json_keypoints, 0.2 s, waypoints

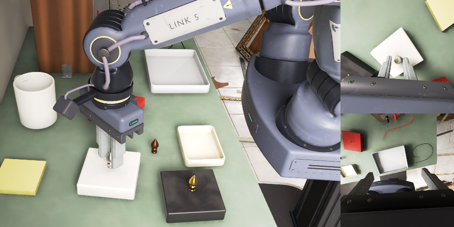R 433 -111 1115, 0 0 -100, 0 -100 0, 110. L 497 339 855, 0 0 -100, 71 -70 0, 26. Camera 432 850 1320, -5 -81 -58, -100 0 9
{"right": {"points": [433.7, -111.2, 1235.4, 433.5, -46.3, 1115.3, 433.5, -176.3, 1115.4]}, "left": {"points": [497.0, 338.5, 975.3, 513.5, 322.8, 855.3, 481.0, 354.8, 855.3]}}

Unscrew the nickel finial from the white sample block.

{"right": {"points": [433.6, -111.2, 1235.4, 433.5, -46.3, 1115.3, 433.5, -176.3, 1115.4]}, "left": {"points": [497.2, 338.4, 975.4, 509.0, 326.1, 855.4, 485.7, 351.3, 855.4]}}
